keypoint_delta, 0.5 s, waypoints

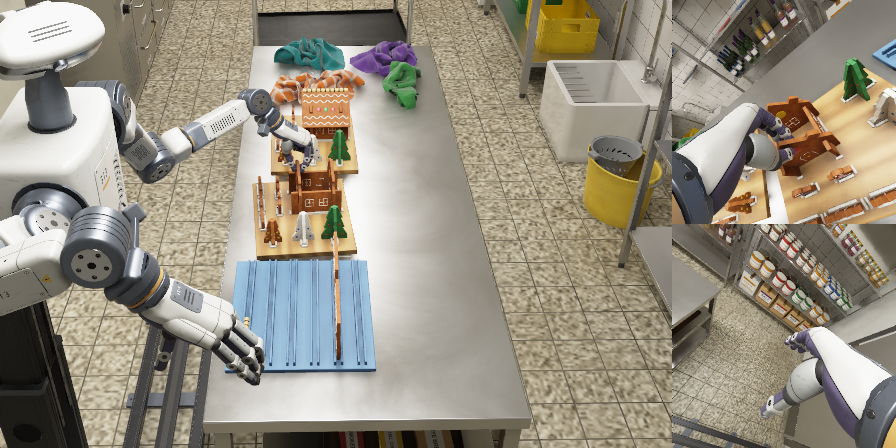R -154 760 746, 0 100 0, 100 0 1, 96, tips 15 -12 123, 21 106 124, 4 106 125, -13 107 122, -28 104 102. L -91 1204 1914, 2 100 1, -99 2 -10, 4, tips 15 -36 124, 24 -56 126, 6 -56 125, -11 -43 56, -22 -40 52. Base. Camera 2189, 0 59 81, 100 -1 0

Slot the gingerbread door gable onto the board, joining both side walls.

R500500500 L500500500481500498519499502t500509500i500490499m500490500r500502505l500501504 B500500500
